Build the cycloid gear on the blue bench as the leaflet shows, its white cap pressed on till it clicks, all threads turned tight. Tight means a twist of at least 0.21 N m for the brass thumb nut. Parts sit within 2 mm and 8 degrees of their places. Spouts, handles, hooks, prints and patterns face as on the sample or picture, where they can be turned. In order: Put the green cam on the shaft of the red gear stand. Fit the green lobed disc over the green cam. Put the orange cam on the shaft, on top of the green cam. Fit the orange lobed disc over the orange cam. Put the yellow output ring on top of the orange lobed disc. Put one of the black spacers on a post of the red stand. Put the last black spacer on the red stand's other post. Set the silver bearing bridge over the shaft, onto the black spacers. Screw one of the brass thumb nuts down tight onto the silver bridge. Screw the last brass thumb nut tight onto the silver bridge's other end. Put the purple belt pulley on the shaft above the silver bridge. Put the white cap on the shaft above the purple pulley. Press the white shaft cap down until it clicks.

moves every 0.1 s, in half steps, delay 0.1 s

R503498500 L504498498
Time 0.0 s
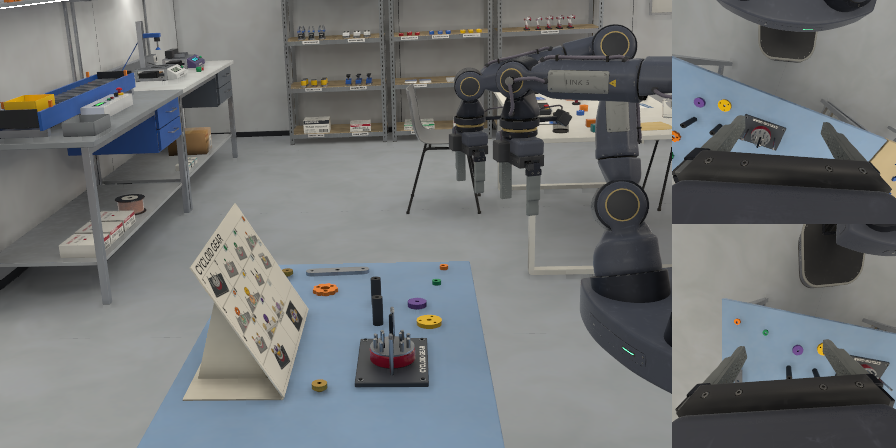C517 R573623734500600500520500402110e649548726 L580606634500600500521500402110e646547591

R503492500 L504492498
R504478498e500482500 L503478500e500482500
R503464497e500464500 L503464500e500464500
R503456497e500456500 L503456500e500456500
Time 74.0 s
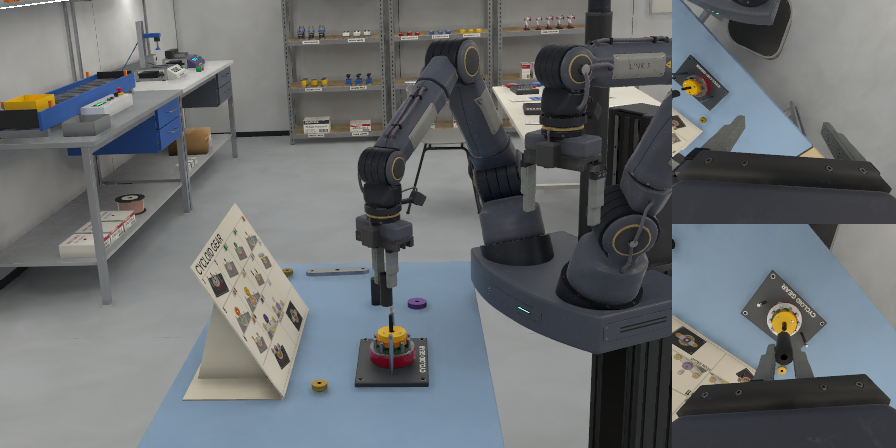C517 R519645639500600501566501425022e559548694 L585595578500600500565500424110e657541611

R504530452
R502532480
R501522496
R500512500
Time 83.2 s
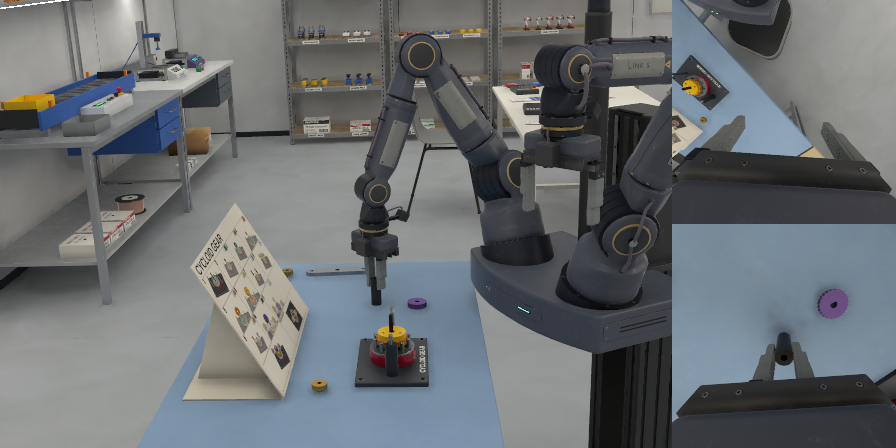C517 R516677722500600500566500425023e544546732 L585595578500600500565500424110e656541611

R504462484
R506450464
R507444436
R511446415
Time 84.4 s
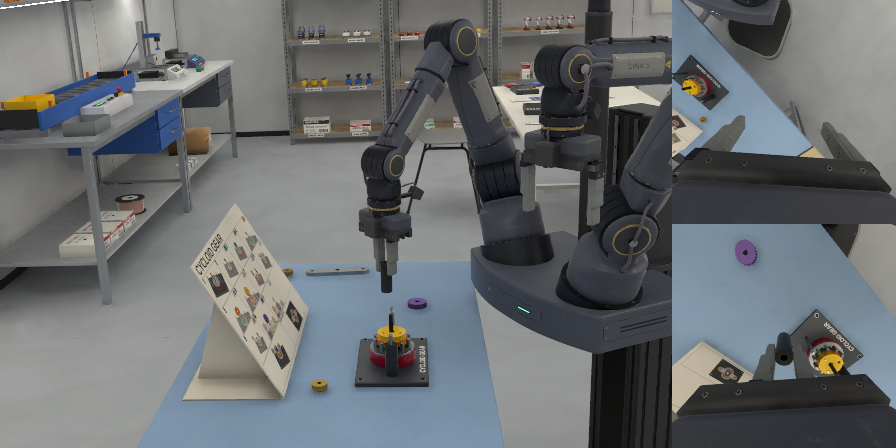C517 R520652677500600501566501425023e561539715 L585595578500600500565500424110e656541611

R506500443
R504512466
R502514486
R501508499
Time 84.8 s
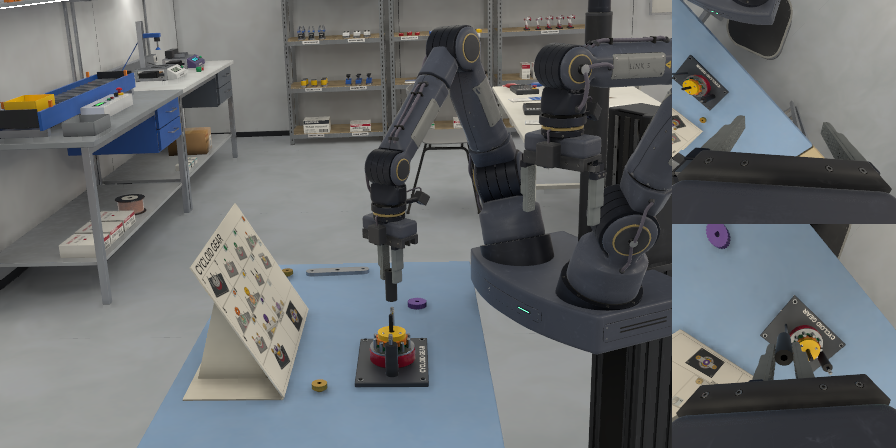C517 R522651661500600501566500425023e560542707 L585595578500600500565500424110e656541611

hold
hold
R501500501
hold
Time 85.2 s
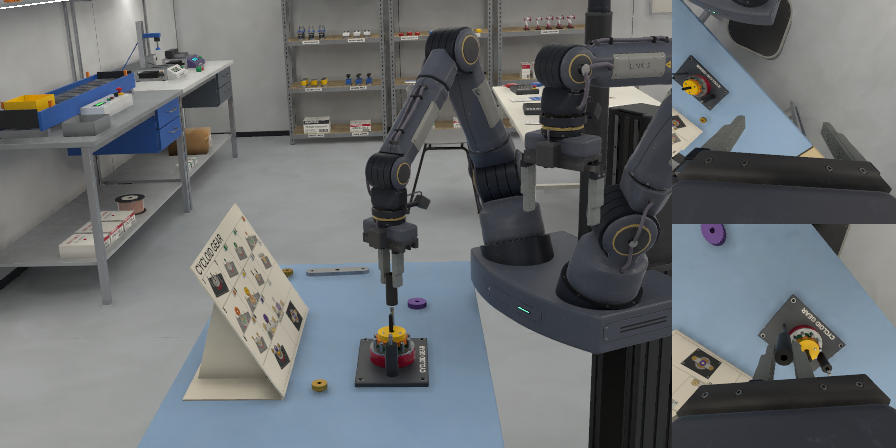C517 R522652660500600500566500425023e560542706 L585595578500600500565500424110e657541611

hold
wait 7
R500502503
R500506503
R503508503
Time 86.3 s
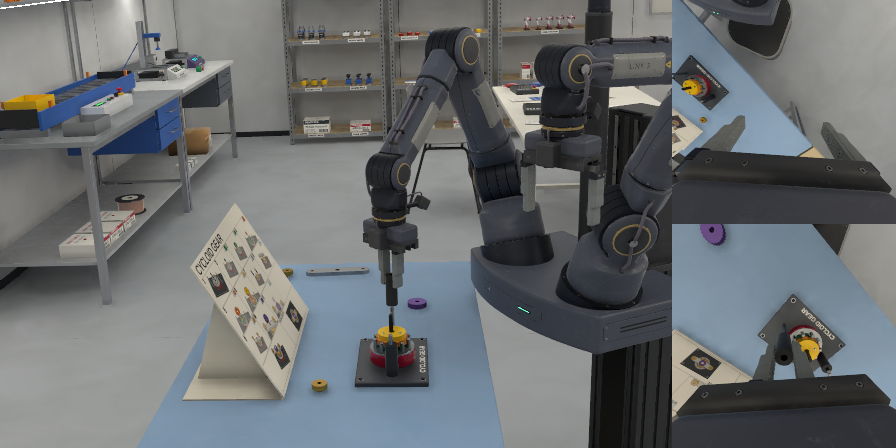C517 R522653660500600500566500425023e560542705 L585595578500600500565500424110e656541611

R503508503
R501506501
R500504503
hold
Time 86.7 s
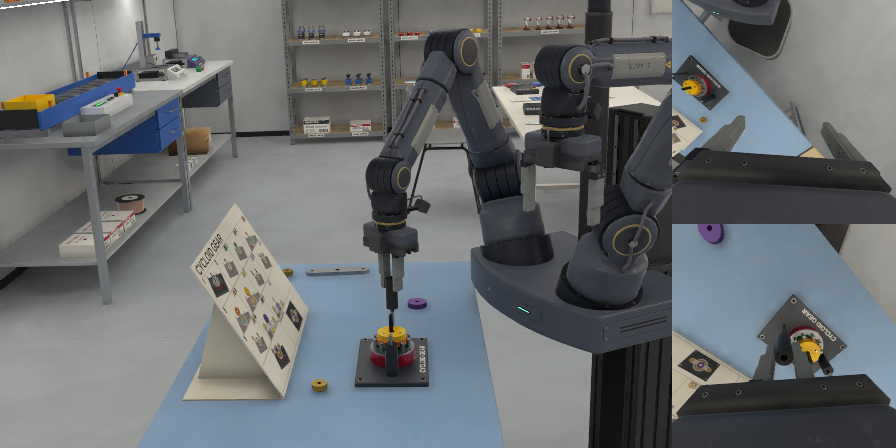C517 R522654660500600500566500425023e559543705 L585595578500600500565500424110e656541611

hold
hold
R501506501
R501518501
R503530503
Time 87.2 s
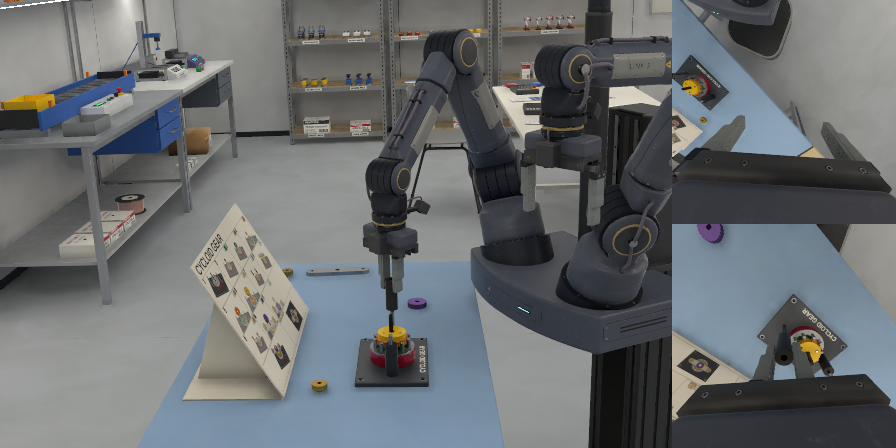C517 R522655660500600500566500425023e559543704 L585595578500600500565500424110e656541611

R502538504
R500540503
R501540501
R501542501
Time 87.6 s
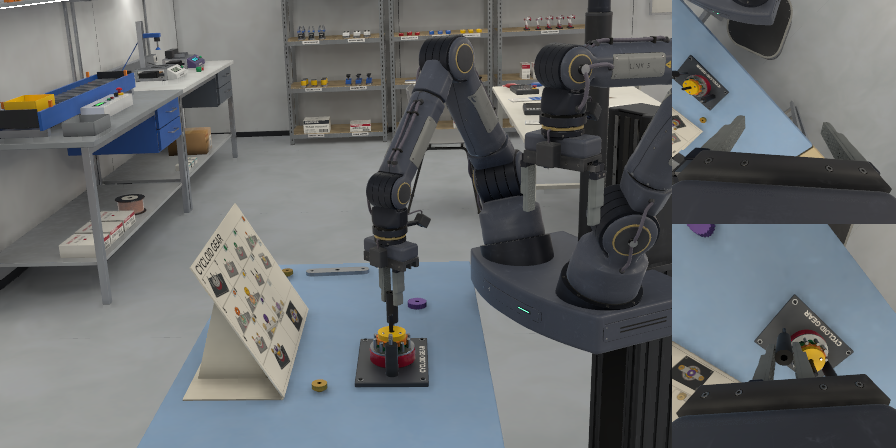C517 R522663660500600500566500425023e556546700 L585595578500600500565500424110e656541611

R500540503
R502534504
R503526503
R501520501
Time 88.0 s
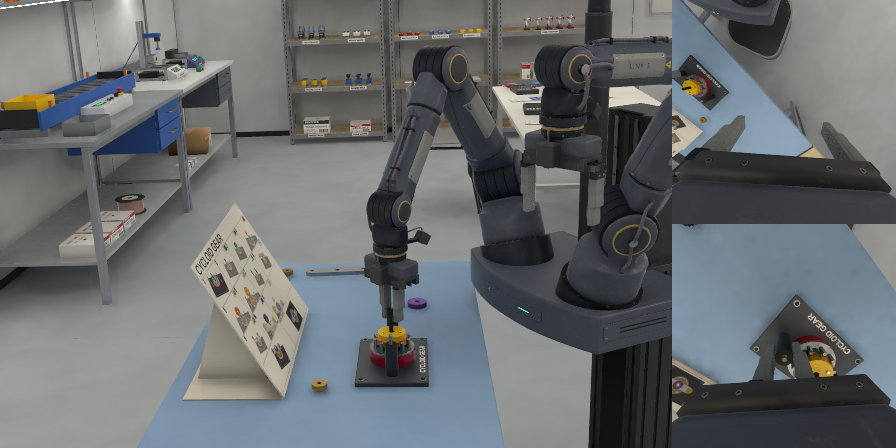C517 R522672660500600500566500425023e552550696 L585595578500600500565500424110e657541611

R500510503500500500510
R500504503499500501507
hold
R503498503
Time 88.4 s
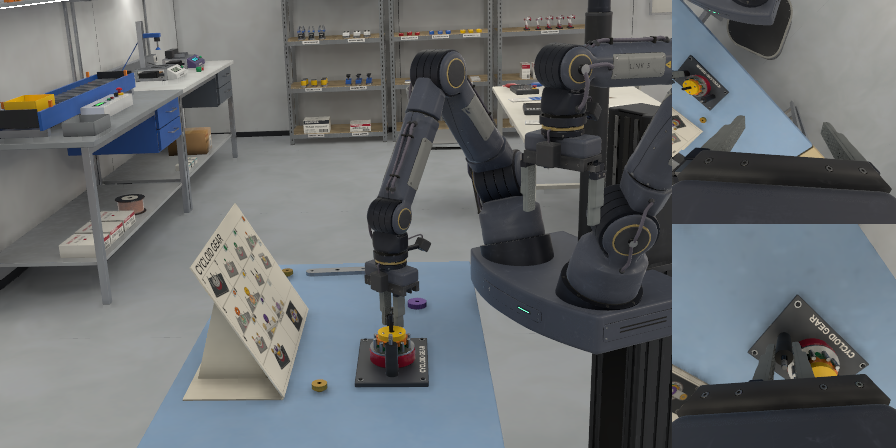C517 R522675660500600500566500425023e551552694 L585595578500600500565500424110e657541611

hold
hold
hold
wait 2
R500488503
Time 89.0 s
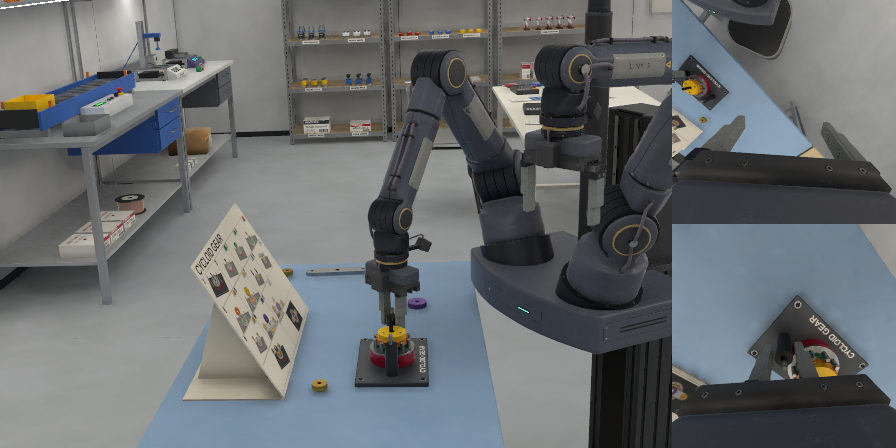C517 R522675660499600500566500425030e551551694 L585595578500600500565500424110e656541611

R501474501
R501460501
R501450501
R500444503
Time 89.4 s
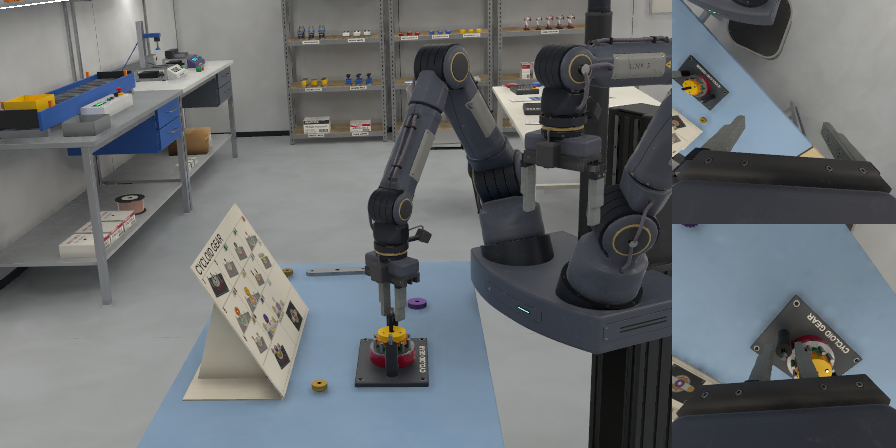C517 R522669660499600500566500425030e553549697 L585595578500600500565500424110e656541611

R499446504
R498452514501502499500
R496460528500504500500
R490474543500508500500
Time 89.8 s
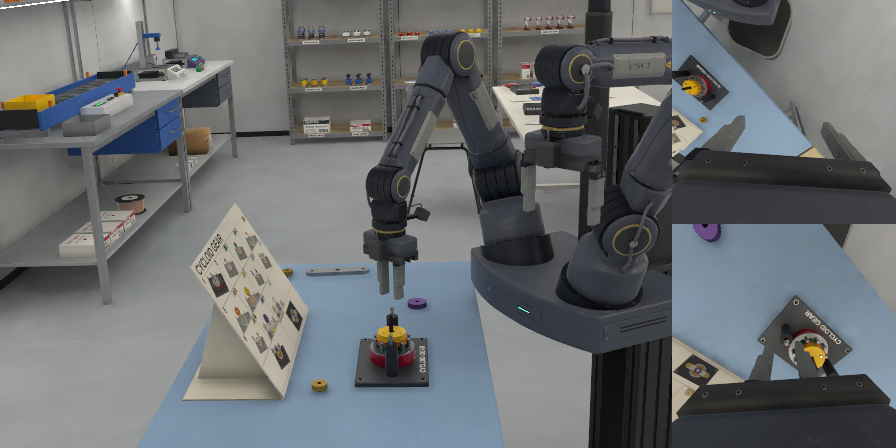C517 R522658662500600500566500425030e557544703 L585595578500600500565500424110e656541611

R488488554500510500522
R483498569500512500500
R479504584500514500500
R477512601500518500500
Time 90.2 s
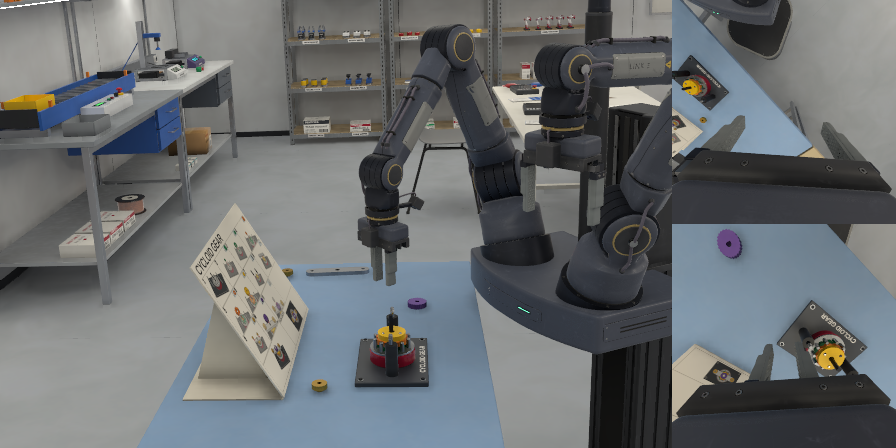C517 R518656675500600500559500420032e558541712 L585595578500600500565500424110e656541611

R474518614500520500500
R472520616500520500500e489500542
R472522619500522500500
R474522614501522501500
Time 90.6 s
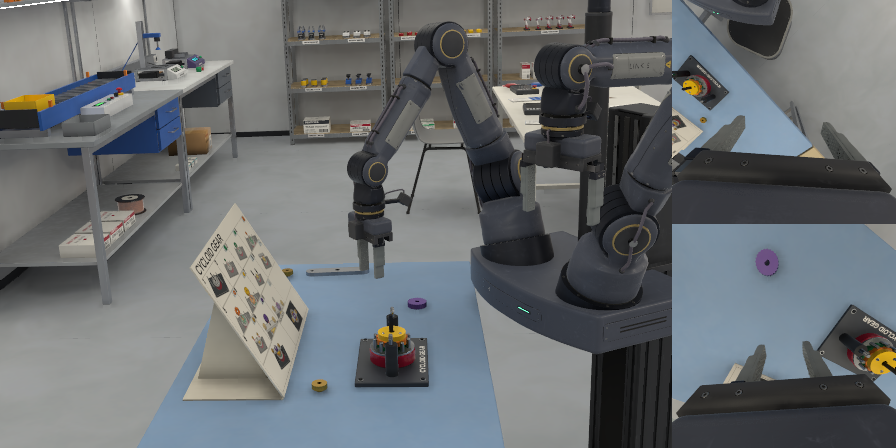C517 R512660699500600499547500412052e556540722 L585595578500600500565500424110e656541611

R472522619501522501500
R474520617500520500500
R471520617500520500500
R472522619500522500500
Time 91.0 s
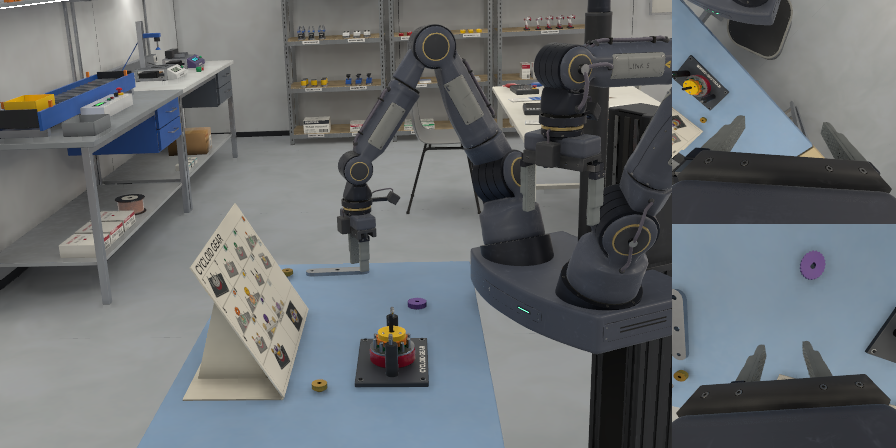C517 R506665724500600499532499405052e552542732 L585595578500600500565500424110e656541611

R472522619501522501500
R474520617501522501500
R474520612501520501500
R472524616500520500500
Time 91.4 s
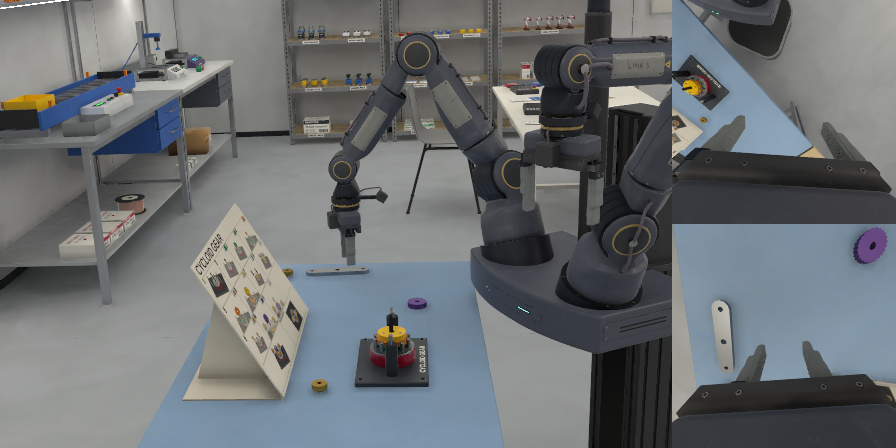C517 R501669746500600500518500402052e546546741 L585595579500600500565500424110e656541611

R475526610500520500500
R480528593501518501500
R483530577501514501500
R489530550500508500500
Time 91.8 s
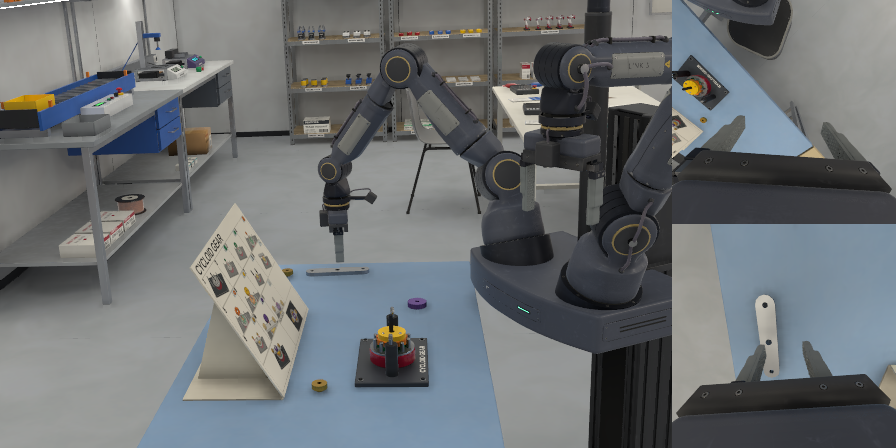C517 R495675770500600500503500400052e538554750 L585595579500600500565500424110e656541611

R494526527500504500500
R498518511
R502508504501502501500
hold
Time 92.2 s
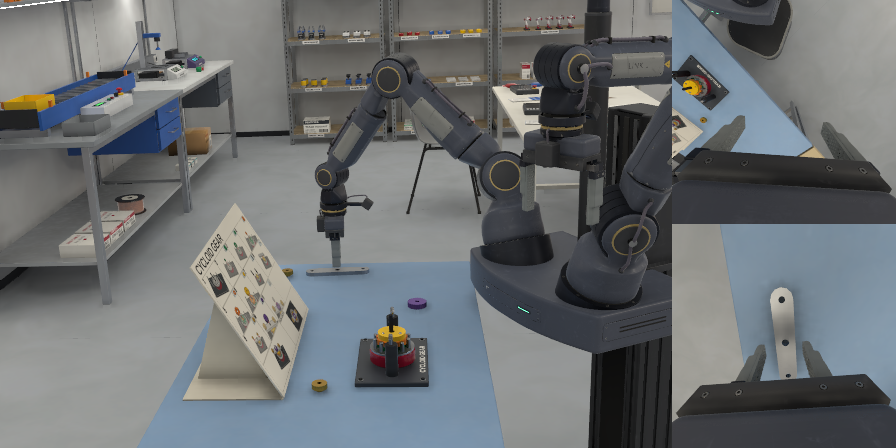C517 R493681777500600500499500400052e534560753 L585595579500600500565500424110e656541611

hold
R500498500
hold
hold
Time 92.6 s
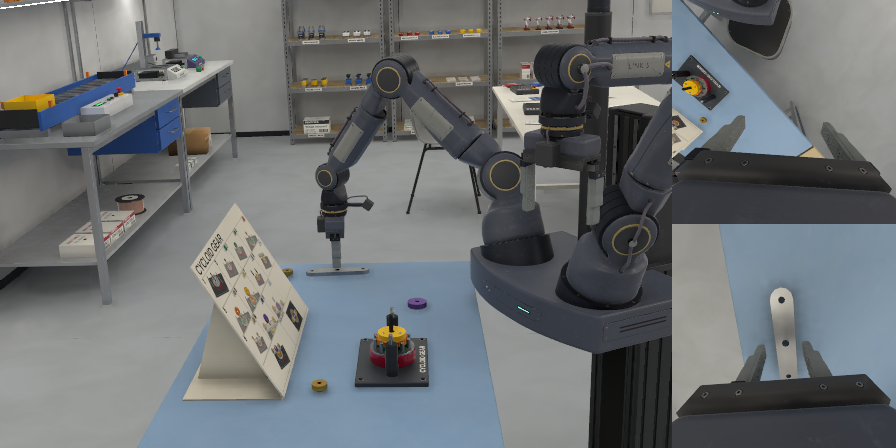C517 R493681777500600500498500400052e533560753 L585595579500600500565500424110e656541611

hold
hold
hold
R503498497
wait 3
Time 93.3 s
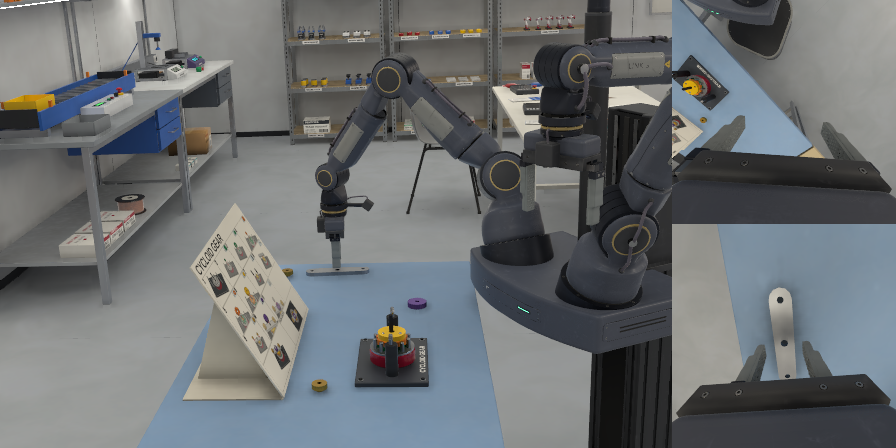C517 R493681777500600500498500400052e533560753 L585595579500600500565500424110e656541611

R503506500
R504516498
R503524497
R503526497
R503518500
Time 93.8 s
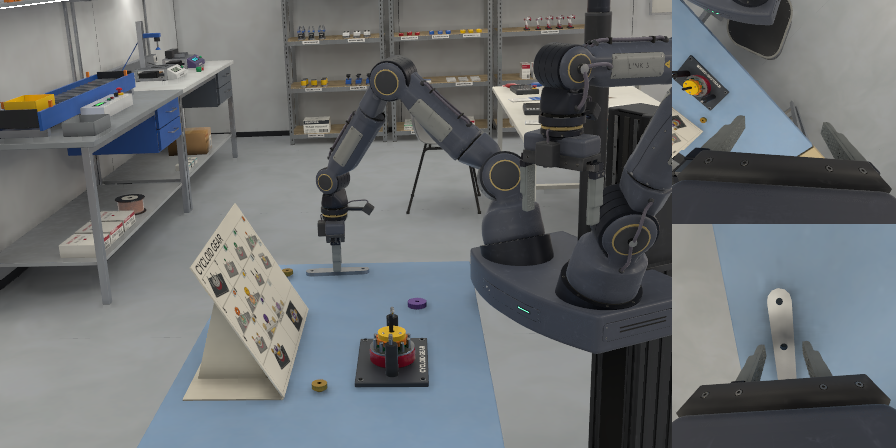C517 R493684776500600500498500400052e532561753 L585595579500600500565500424110e656541611

R503508500
hold
R503500500
R503500500500500500474
